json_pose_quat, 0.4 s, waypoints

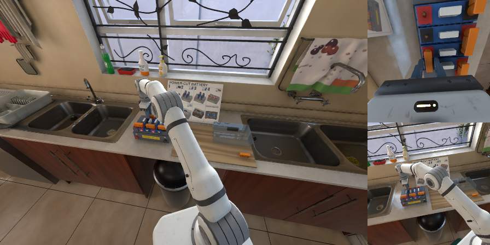R 747 178 128, 0 0 -100, -91 41 0, 28. Base. Camera 5 128 673, 73 -19 -66, -26 -97 0
{"arm": {"position": [0.747, 0.178, 0.128], "rotation": [0.002, -0.543, 0.839, -0.001], "gripper": 0.028}, "base": [0.000, 0.000, 0.000]}

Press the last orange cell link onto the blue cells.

{"arm": {"position": [0.740, 0.169, 0.155], "rotation": [0.001, -0.543, 0.839, 0.000]}}
